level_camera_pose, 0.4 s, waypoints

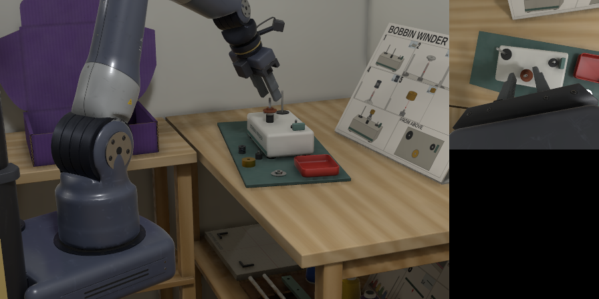R 95 400 1676, 38 88 29, 58 1 -81, 38. Base. Camera 1337, -1 30 95, 100 2 0
R524600669538588529558501419038 B500500500

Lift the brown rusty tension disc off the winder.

R524608669538588529558501419038
